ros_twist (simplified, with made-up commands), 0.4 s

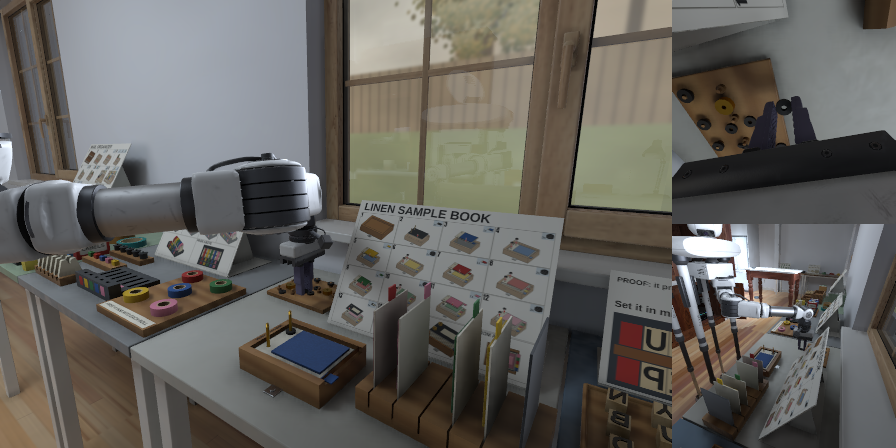R 790 -3 60, 1 1 -100, -100 -9 -1, 19. Base. Camera 222 -593 392, 74 64 -21, 65 -76 -1

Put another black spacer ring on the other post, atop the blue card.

twist: {linear: {x: -0.194, y: -0.115, z: 0.082}, angular: {x: 0.00, y: 0.00, z: 0.00}}
gripper: {position: 0.014}
cmd_vel: {linear: {x: 0.000, y: 0.000}, angular: {z: 0.000}}
